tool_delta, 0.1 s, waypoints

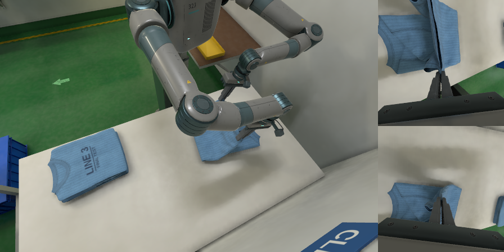R 279 735 352, -27 96 -7, -93 -27 -26, 5. L 214 736 584, -27 96 -7, -93 -28 -26, 4. Base. Camera 921, 4 87 49, 100 -5 0

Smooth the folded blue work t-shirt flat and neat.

R500432535502501500495 L500431535502500500496 B500500500
